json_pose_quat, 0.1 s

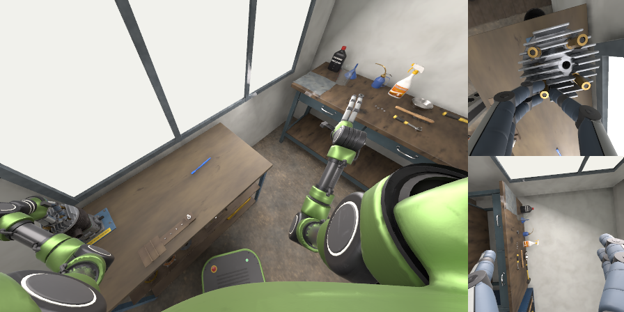R 548 -613 536, 77 -64 0, 0 0 100, 126, tips 0 -87 139, 12 86 140, -12 85 140. L 466 691 273, 0 2 -100, 98 20 0, 6, tips 0 12 146, 12 -11 147, -12 -11 147. Base. Camera 104 -15 1029, 56 -12 -82, -22 -98 0
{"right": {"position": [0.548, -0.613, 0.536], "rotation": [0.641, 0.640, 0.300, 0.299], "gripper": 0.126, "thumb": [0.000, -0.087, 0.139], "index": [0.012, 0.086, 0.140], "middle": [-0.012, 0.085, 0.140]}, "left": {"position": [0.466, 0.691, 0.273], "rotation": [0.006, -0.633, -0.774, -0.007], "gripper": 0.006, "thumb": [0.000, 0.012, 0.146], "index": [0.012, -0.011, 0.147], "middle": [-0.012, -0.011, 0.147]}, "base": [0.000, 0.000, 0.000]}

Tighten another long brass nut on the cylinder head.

{"right": {"position": [0.547, -0.613, 0.536], "rotation": [0.641, 0.640, 0.299, 0.300], "index": [0.012, 0.087, 0.139], "middle": [-0.012, 0.086, 0.139]}, "left": {"position": [0.466, 0.690, 0.273], "rotation": [0.016, -0.814, -0.580, -0.025], "gripper": 0.000, "thumb": [0.000, 0.008, 0.144], "index": [0.012, -0.006, 0.146], "middle": [-0.012, -0.008, 0.146]}}
